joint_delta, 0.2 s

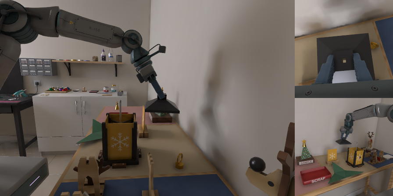R joints -56 23 -41 84 3 49 22, 634 219 224, 53 -3 -85, -4 -100 1, 33. Torso joints 404. Camera 579 -365 327, 0 98 -20, 100 0 3

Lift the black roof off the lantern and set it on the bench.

R523566512493523458528490
